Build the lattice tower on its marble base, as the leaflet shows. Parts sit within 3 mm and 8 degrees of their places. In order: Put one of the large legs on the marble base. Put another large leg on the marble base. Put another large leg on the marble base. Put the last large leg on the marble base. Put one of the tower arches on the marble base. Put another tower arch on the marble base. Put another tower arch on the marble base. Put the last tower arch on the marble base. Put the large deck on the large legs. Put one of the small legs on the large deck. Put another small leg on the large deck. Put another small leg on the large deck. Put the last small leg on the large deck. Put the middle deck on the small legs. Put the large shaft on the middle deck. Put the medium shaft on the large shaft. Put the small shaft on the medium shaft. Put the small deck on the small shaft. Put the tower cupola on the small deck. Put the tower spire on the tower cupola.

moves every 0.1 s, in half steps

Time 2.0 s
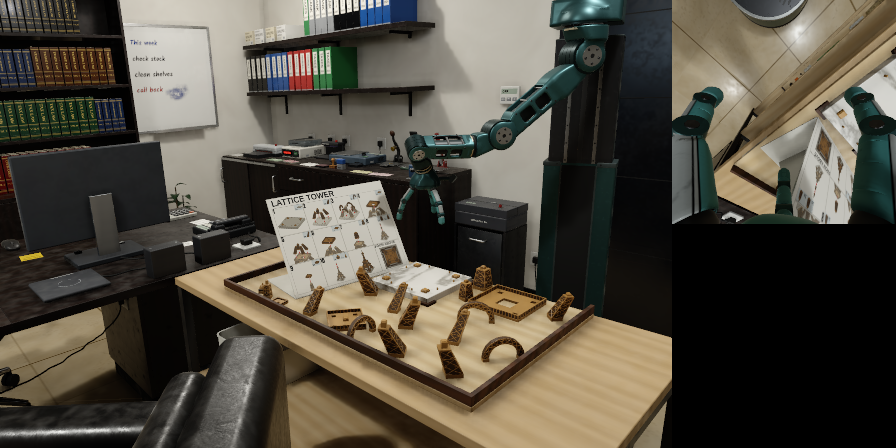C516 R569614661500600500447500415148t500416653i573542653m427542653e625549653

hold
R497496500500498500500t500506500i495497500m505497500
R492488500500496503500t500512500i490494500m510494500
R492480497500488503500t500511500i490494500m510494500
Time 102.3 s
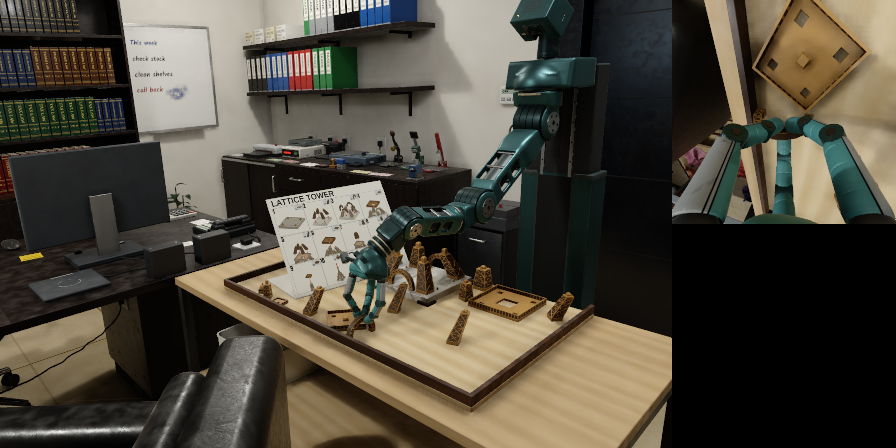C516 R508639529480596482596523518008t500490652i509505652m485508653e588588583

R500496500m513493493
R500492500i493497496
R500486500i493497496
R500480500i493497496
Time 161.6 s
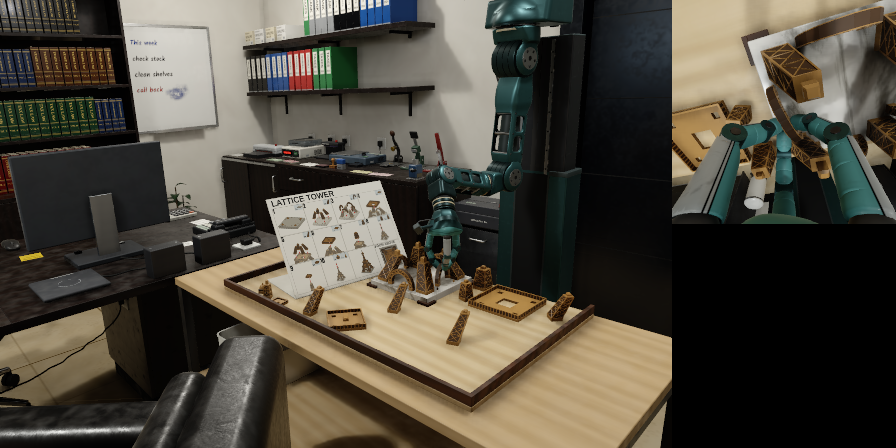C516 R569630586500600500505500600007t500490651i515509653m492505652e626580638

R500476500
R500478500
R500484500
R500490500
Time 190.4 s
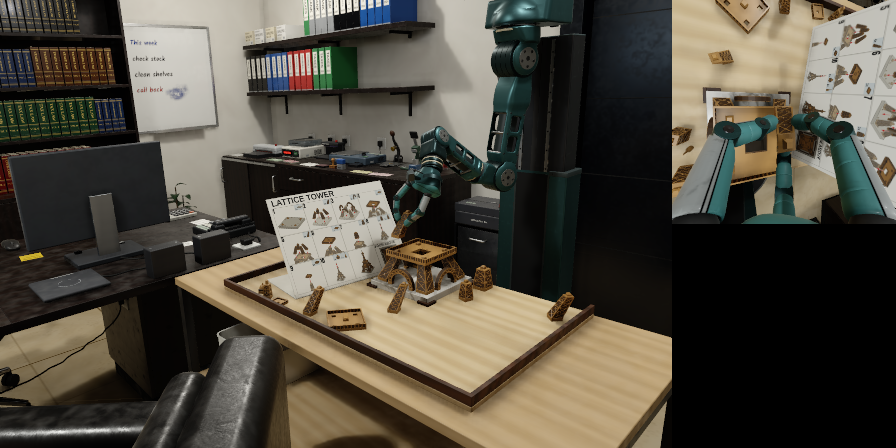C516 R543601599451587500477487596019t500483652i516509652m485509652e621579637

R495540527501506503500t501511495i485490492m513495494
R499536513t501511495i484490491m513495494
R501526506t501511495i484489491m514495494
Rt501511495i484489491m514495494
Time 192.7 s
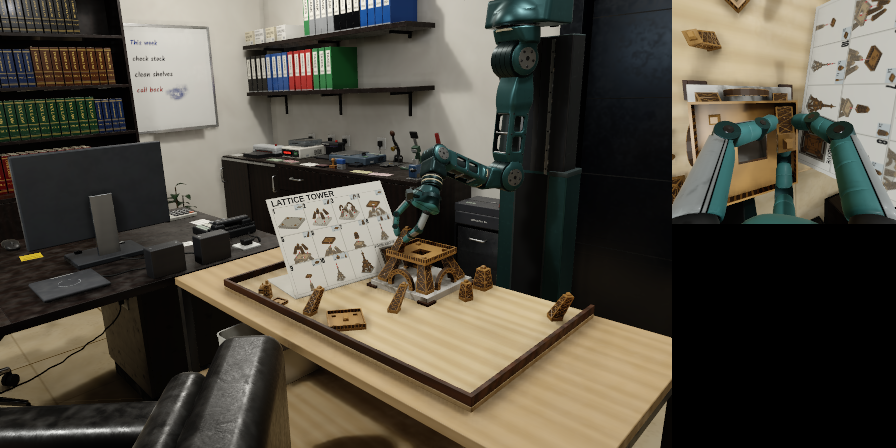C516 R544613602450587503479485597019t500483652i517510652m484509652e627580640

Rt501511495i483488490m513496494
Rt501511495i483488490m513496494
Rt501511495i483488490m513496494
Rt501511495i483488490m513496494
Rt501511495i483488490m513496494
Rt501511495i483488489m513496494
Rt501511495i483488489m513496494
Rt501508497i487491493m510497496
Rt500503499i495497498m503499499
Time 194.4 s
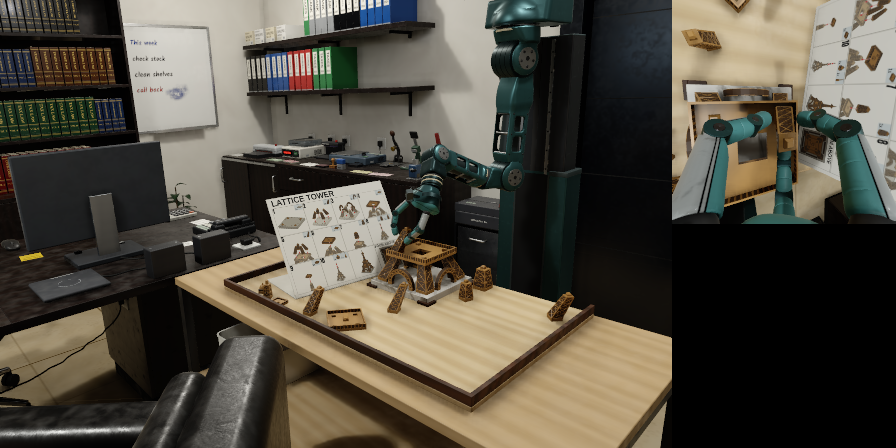C516 R544613602450587503479485597037t500473653i523514653m477513652e627580640

hold
hold
hold
R504492500
R510482499
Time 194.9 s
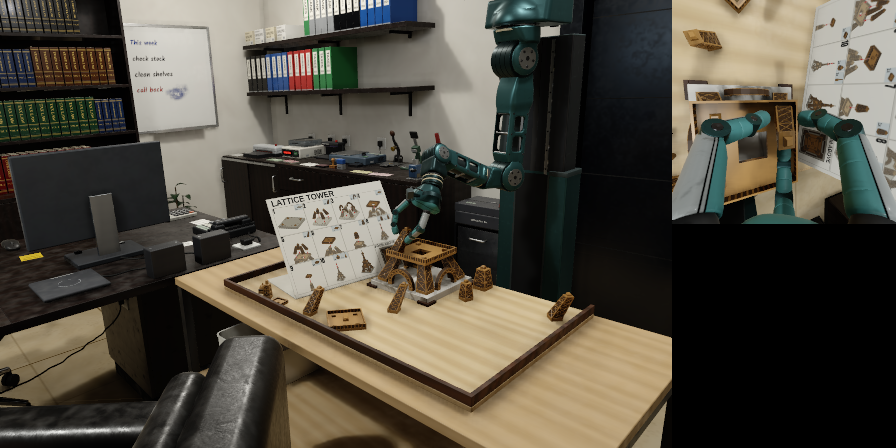C516 R544612602450587502479485597038t500472653i524514653m476514652e628580640

R517466499
R525452497
R532440494501498498500
R538436488502496497500
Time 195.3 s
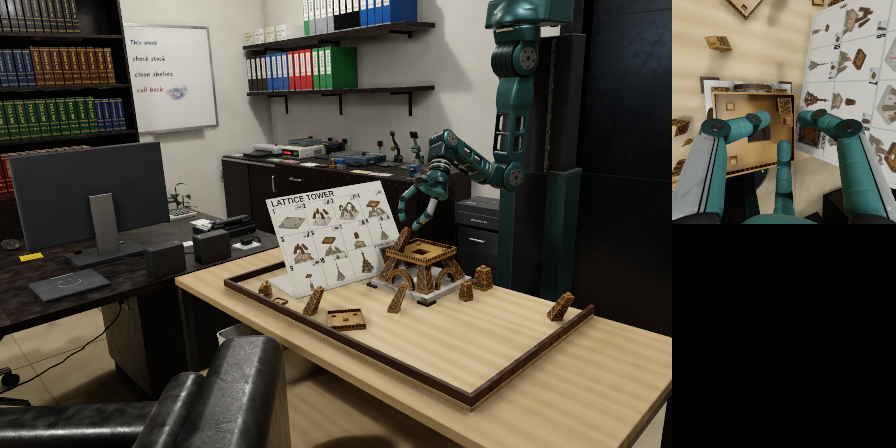C516 R550601601451587502478485596038t500472653i524514653m476514652e628580640

R543444475503492495500
R549460462504490493500
R558478444506484490500
R569492430507478485500
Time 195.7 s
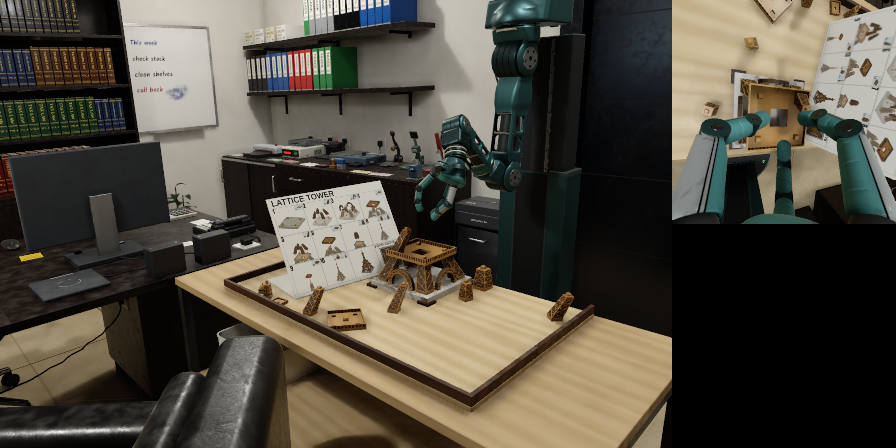C516 R562593591456590501468483593038t500472653i524514653m476514652e625580637

R575504419509474482500
R577512416510472483500
R578518414511470486500
R579524413513470487500
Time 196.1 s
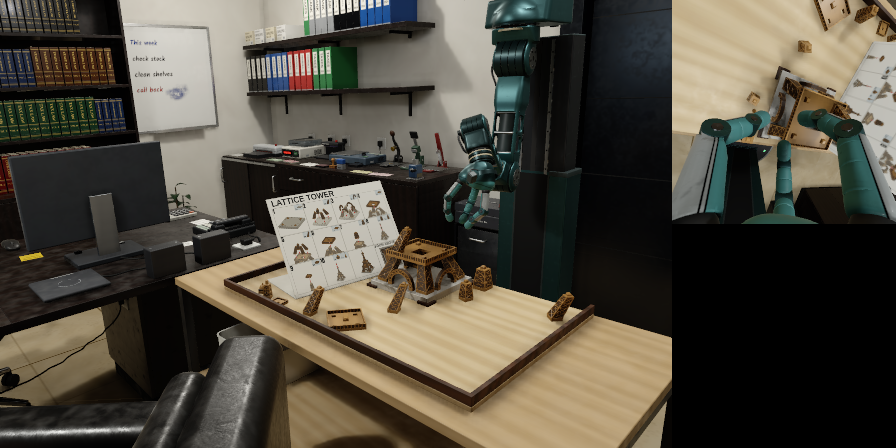C516 R579596573466594501447480583038t500472653i524514653m476514652e622579630

R580528415516468486500
R580528415517466487500
R580528415519464488500
R581530418521462489500
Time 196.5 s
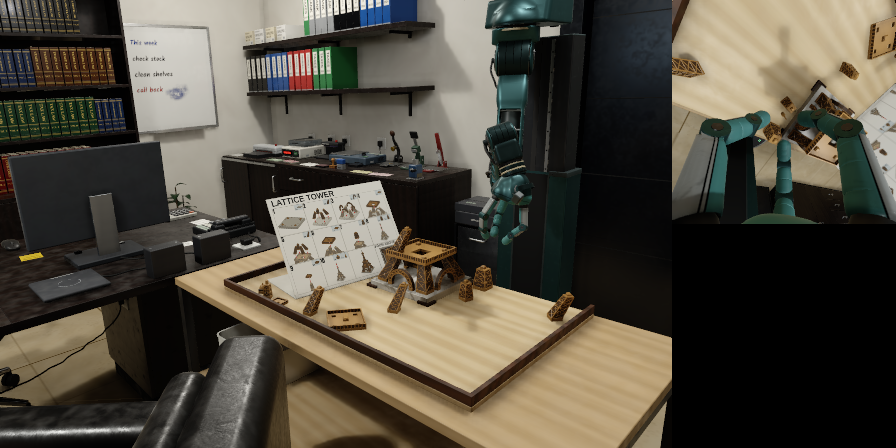C516 R597602555472596507427474563038t500472653i524514653m476514652e621576617

R581530421521460492500
R585530423520458494500
R585530426520456494500
R584532432518452494500
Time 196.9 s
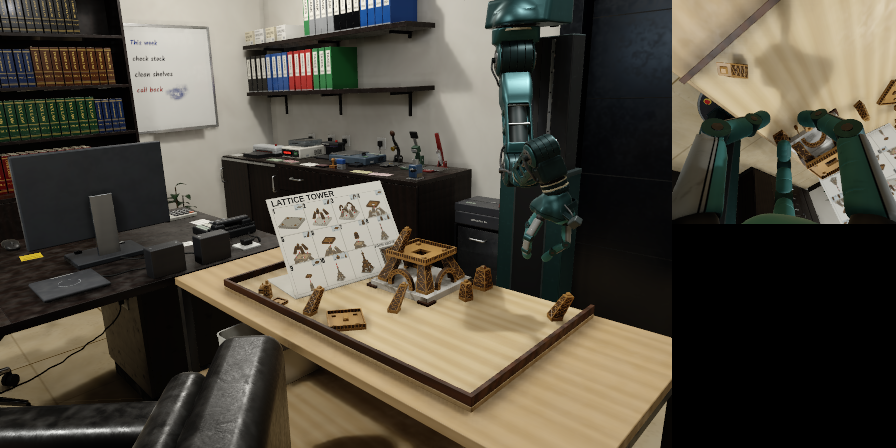C516 R615609539473595514410470532038t500472653i524514653m476514652e624569601

R580532439517446496500
R572530448516440493500
R560528459512436491500
R550526472512434488500
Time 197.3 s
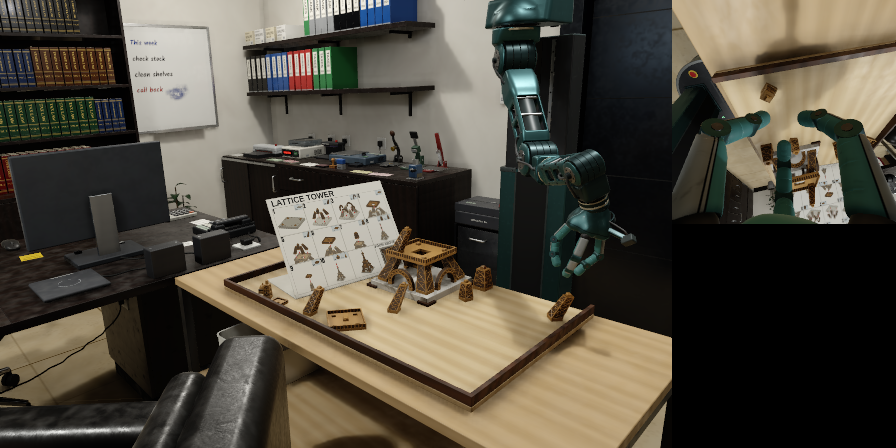C516 R630616528471595512405473485038t500472653i524514653m476514652e630560586

R539528486510442487500
R526530495507452488500
R513538506505466489500
R503542511502476492500
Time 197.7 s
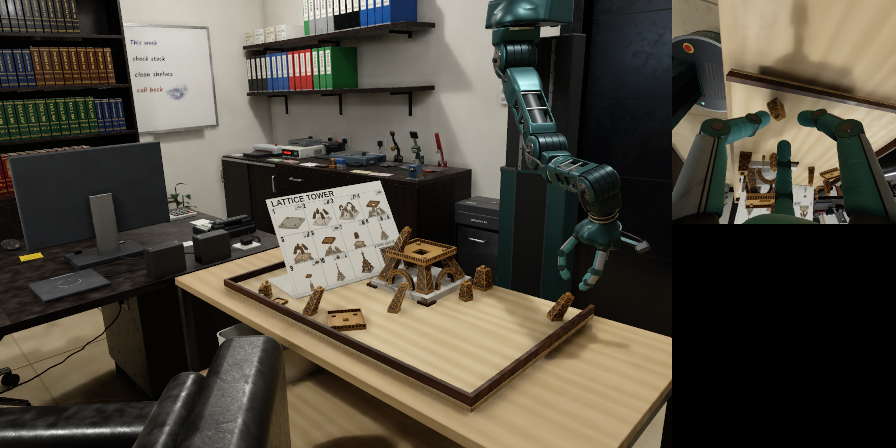C516 R635623528475596509413482454038t500472653i524514653m476514652e632554580

R497536512502486497500
R495522509
R495510504
hold
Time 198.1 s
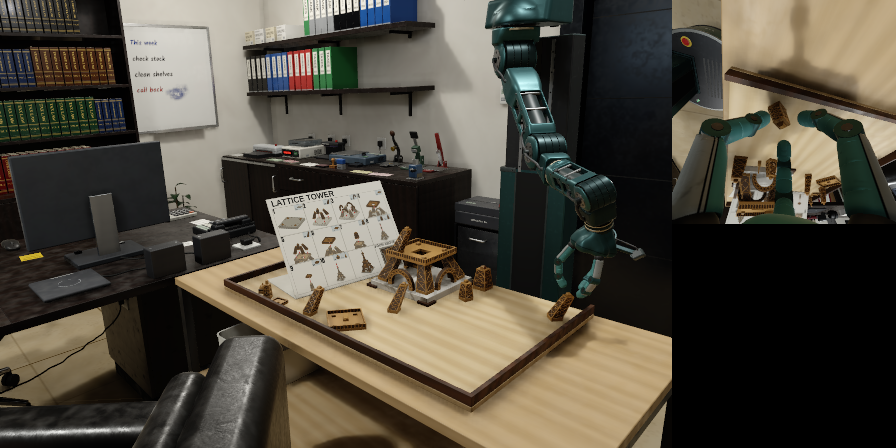C516 R634627529475597508415483450038t500472653i524514653m476514652e632554580

hold
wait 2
R499504502t500501500i499500500m501499500
R497508505498502499500
R493514507
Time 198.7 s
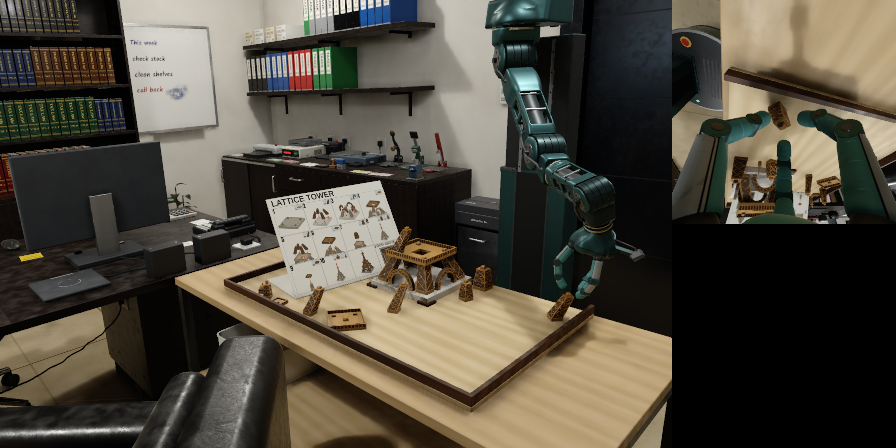C516 R634628530476597508415483451037t500473653i523514653m477513652e632555581

R489520510498502499500
R487528511498502499500
R487534513
R490532513
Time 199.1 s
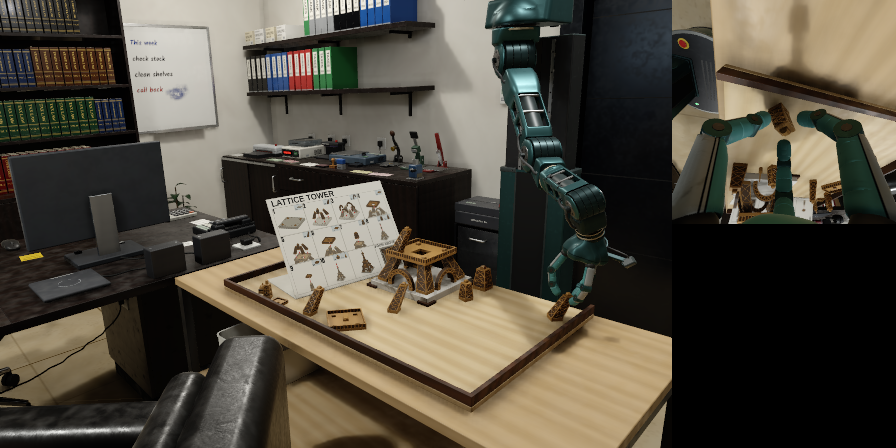C516 R631634532477597507414483452036t500473653i523513653m477513652e630557583

R492524509
R494516506
R495510504
R497506501
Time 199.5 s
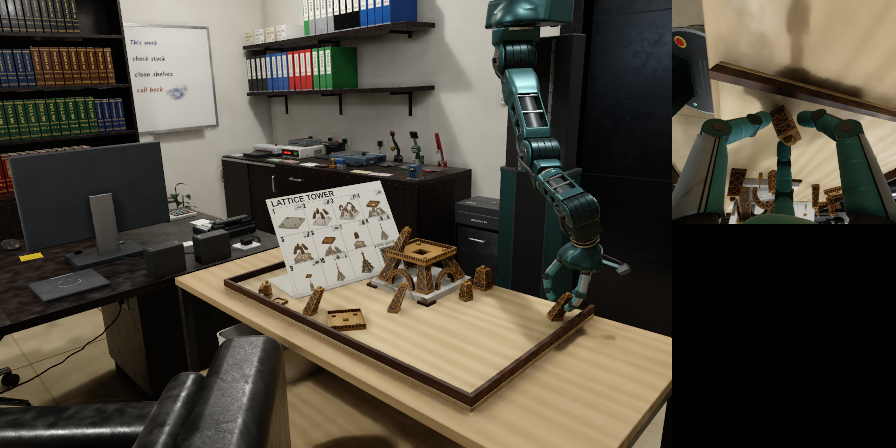C516 R630638534476597507414483452036t500473653i523513653m477513652e630557583

hold
hold
hold
Rt500506500i495497500m504498500
hold
